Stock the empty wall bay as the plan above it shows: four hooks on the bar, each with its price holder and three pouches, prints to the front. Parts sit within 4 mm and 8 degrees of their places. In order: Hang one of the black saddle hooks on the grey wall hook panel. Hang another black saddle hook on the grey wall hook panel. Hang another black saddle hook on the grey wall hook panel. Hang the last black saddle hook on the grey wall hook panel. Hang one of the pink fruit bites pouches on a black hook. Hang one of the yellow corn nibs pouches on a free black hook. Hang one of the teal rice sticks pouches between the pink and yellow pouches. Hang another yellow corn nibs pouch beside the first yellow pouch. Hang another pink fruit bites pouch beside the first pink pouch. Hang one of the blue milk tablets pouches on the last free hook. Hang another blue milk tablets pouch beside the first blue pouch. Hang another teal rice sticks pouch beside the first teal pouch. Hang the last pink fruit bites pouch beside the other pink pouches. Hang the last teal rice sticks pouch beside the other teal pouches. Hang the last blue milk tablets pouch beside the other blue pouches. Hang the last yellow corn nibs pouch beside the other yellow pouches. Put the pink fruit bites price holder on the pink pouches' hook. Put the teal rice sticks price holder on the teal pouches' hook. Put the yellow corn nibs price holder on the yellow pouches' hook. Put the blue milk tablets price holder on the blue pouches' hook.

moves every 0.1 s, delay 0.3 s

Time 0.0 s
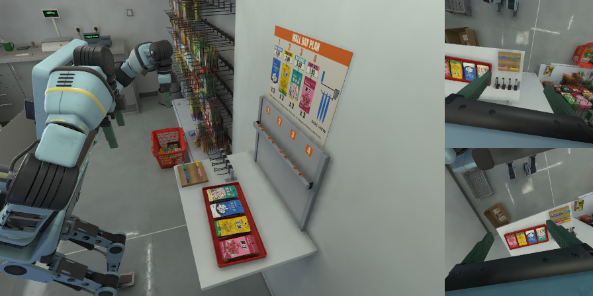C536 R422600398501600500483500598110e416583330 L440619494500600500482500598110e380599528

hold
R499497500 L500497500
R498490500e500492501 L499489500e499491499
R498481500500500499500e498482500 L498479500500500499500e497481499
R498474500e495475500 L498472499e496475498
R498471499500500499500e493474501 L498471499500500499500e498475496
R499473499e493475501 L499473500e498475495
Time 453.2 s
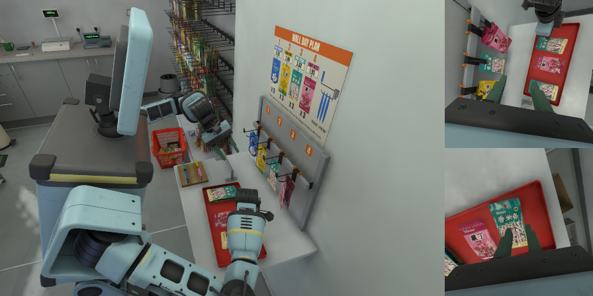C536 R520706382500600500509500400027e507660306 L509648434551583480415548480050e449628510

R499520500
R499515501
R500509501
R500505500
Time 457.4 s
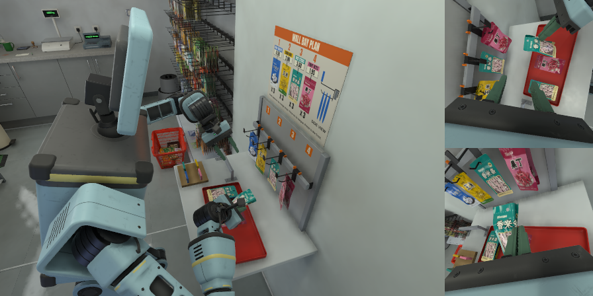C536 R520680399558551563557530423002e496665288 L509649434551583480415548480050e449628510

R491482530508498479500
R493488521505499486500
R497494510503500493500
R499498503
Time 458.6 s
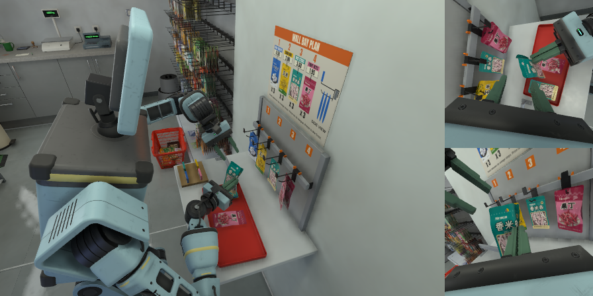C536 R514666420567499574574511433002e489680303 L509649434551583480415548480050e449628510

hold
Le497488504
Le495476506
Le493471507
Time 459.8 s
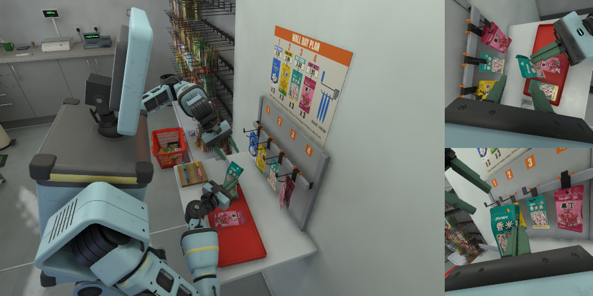C536 R514666420567499574574511433002e489680303 L509649434551583480415548480050e445608512

L500499501499499501500e496476494
L500501500498496506500e502487494
L501500499497494509500
L501504499497494511500
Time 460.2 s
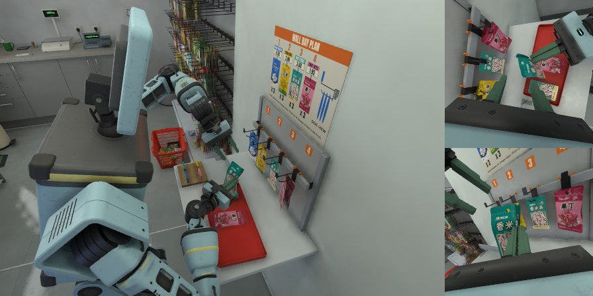C536 R514666420567499574574511433001e489680303 L509648434552583480415548480050e442595511

Re500501500 L500503498497494510500e503478487
L500501499497493510500e499467484
L501499500497492509500e501477486
L501501499495491513500
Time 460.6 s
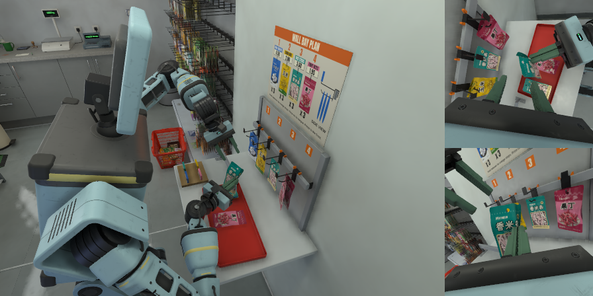C536 R514666420567499574574511433001e489680303 L509649434544587480412539473050e443592509

L502502498493487518500
L502504497492484523500
L501503496492483525500e517503486
L501503495492484523500e514497484
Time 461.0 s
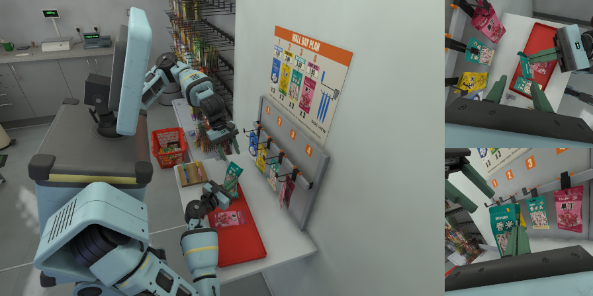C536 R514666420567499574574511433001e489680303 L509650433531593479411521460050e444583503

L501506495494487519500e512495484
L500513494495491514500e512499486
L499517492497495507500e509500490
L498522493499498503500e508505494
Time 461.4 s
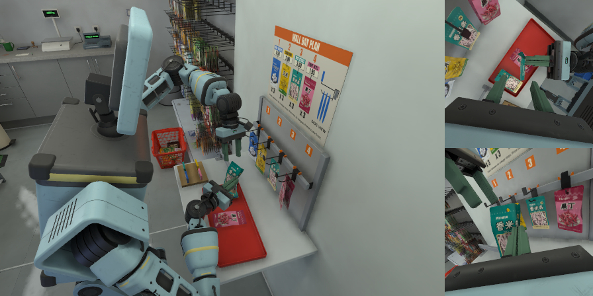C536 R514666420567499574574511433001e489680303 L510651432506596473420489441050e451584498

L499516494e505503496
L499513497500500500460e503501497
L500503498500500499460e500497498
L499502500501500500460e501499498
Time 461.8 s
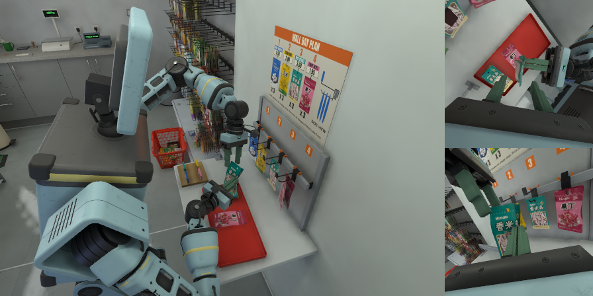C536 R514666420567499574574511433001e489680303 L510658428493594467431471434050e456585493

L500501500500500500471e500500500
L500499500500500500500e500500500
Le500500500
hold
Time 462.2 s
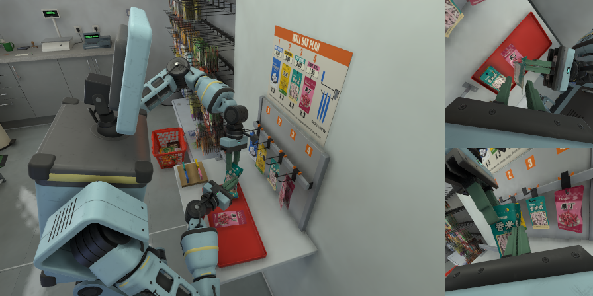C536 R514666420567499574574511433001e489680303 L509661427493594467431472433022e457585492

hold
L500500500500500500495
hold
hold
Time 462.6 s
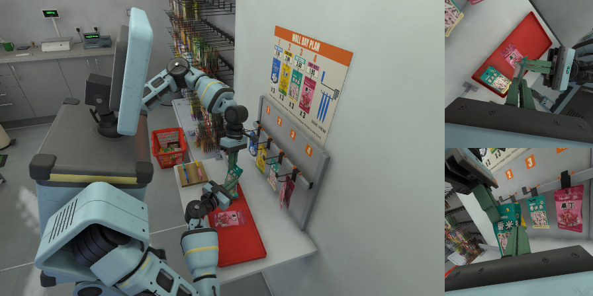C536 R514666420567499574574511433001e489680303 L509661427493594467431471433005e457585492

hold
hold
hold
hold
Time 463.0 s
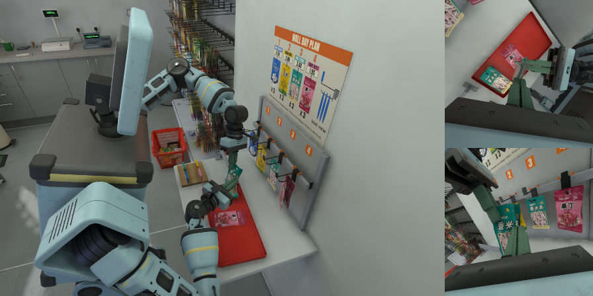C536 R514666420567499574574511433001e489680303 L509661427493594467431471433002e457585492

R500500500500500500529
hold
hold
hold
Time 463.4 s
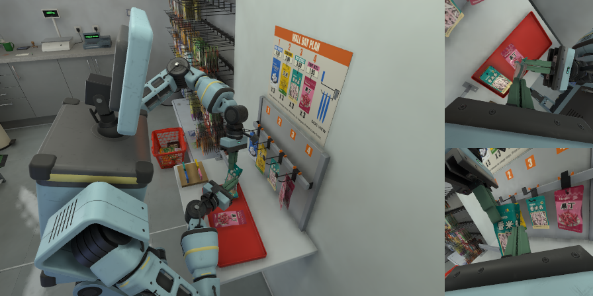C536 R514666420567499574574511433002e489680303 L509661427493594467431471433002e457585492

hold
hold
R499500498 L502500501
R496500495 L506501504501500499500
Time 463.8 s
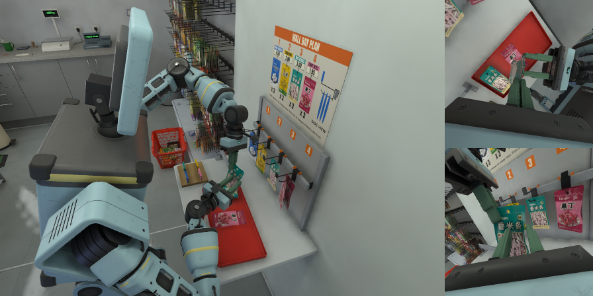C536 R514666420567499574574511433030e489680303 L509661427493594467431471433002e457585492

R492500492500499499500 L512502508502499498500
R487500489500496498500 L519504512503499496500
R486499493500492496500 L525507515503499495500
R489498506500487493500 L531509517504498495500
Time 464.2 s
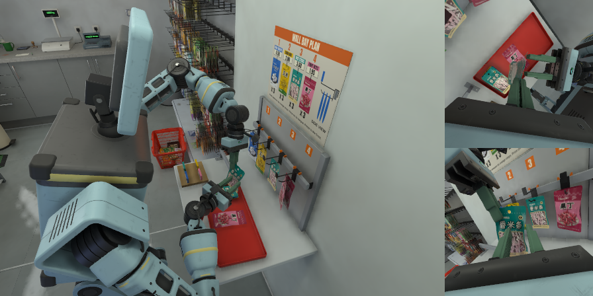C536 R513666418567499574574511433030e489680303 L511661429493595468431473433002e457585492

R495496522501486492500 L533509517504498495500
R501496533502488493500 L531507515503498495500
R504496535502491495500 L525505512502498496500e509505491
R504497527501495496500 L518503507502499497500
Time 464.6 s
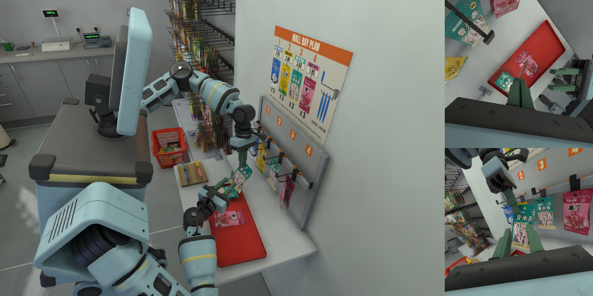C536 R508666417558495581581506442030e489678296 L520664434499596472431479431002e460588490

R502498516500497498500 L510501503
L504500501
R501500501500500500500
hold
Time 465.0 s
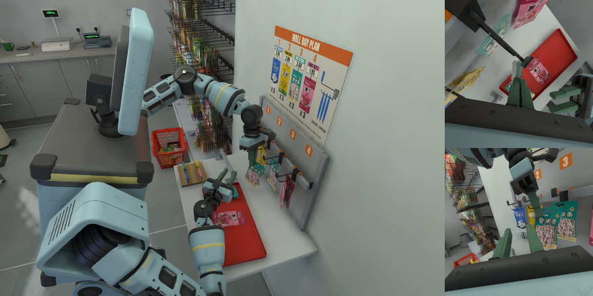C536 R509664431546488588589500454030e493678305 L532667440505597476431486429002e463591487

hold
hold
hold
hold
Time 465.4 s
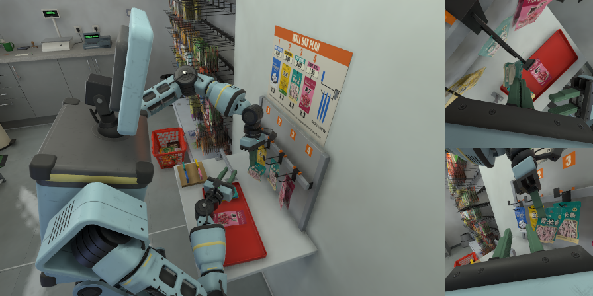C536 R509664432545488588589500455030e493678307 L532667440505597476431486429002e464591487

hold
hold
hold
hold
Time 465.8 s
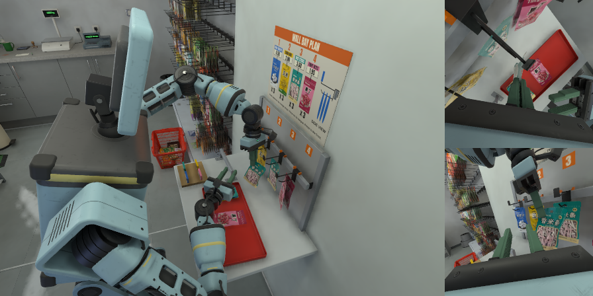C536 R509664432545488588589500455030e493678307 L532667440505597476431486429002e464591487

hold
hold
hold
hold
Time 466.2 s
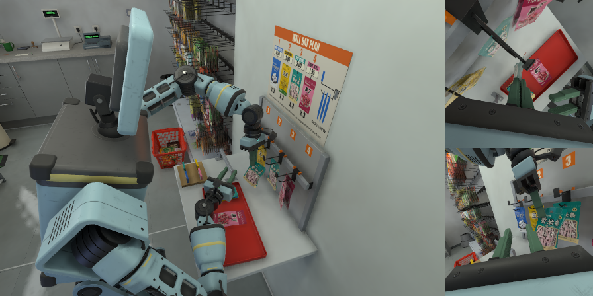C536 R509664432545488588589500455030e493678307 L532667440505597476431486429002e464591487

hold
hold
hold
L502498499499503500500
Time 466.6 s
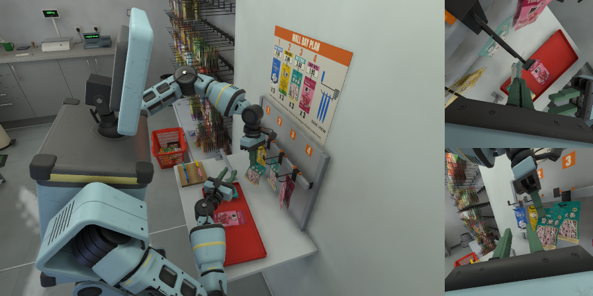C536 R509664432545488588589500455030e493678307 L532667440505597476431486429002e464591487

L505496498498506501500
L508494497498510503500
R500500500 L510493496497512504500
L511494497497511503500
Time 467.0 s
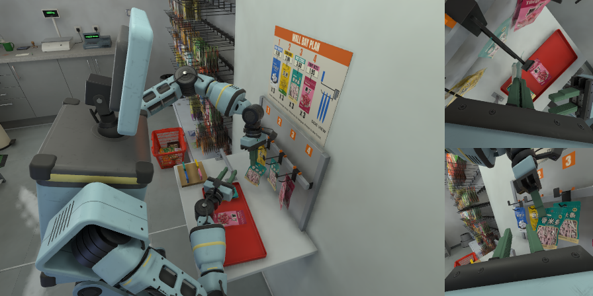C536 R509664432545488588589500455030e493678307 L533666440504597475429485431002e464592487

L509495499498508502500
L506497500
L504499501
hold
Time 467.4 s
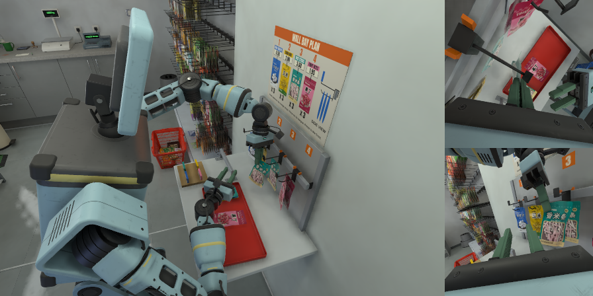C536 R509664432545488588589500455030e493678307 L537664438496596471420479443002e468597482

hold
hold
hold
hold
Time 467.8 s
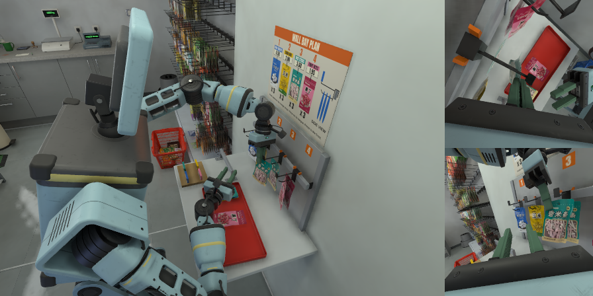C536 R509664432545488588589500455030e493678307 L539663439495595471420479445002e470598480

hold
hold
hold
hold
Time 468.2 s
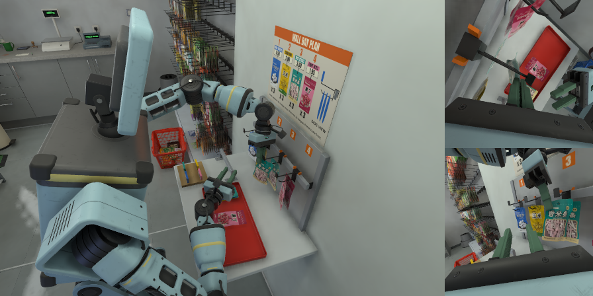C536 R509664432545488588589500455030e493678307 L539663439495596471420479445002e470598480

hold
hold
hold
hold
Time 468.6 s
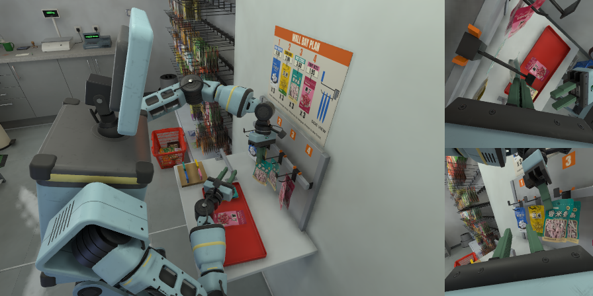C536 R509664432545488588589500455030e493678307 L539663439495596471420479445002e470598480

L501501500
L502502500
L503503501
L504502501
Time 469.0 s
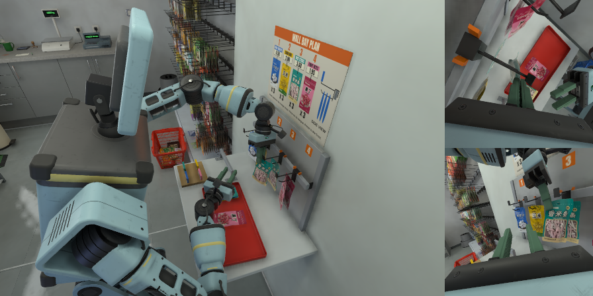C536 R509664432545488588589500455030e493678307 L539663439495596471420479445002e470598480

L505503501
L504503501
L504503502
hold
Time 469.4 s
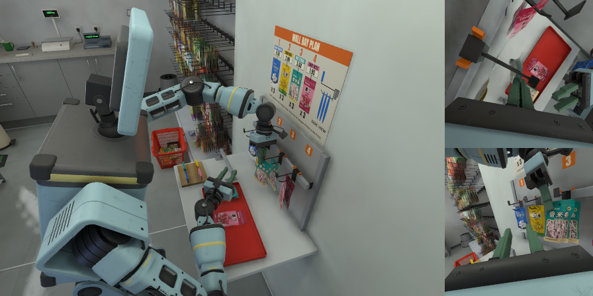C536 R509664432545488588589500455030e493678307 L540664439495595471419479445002e471599479

L502501500
L501500500
hold
hold
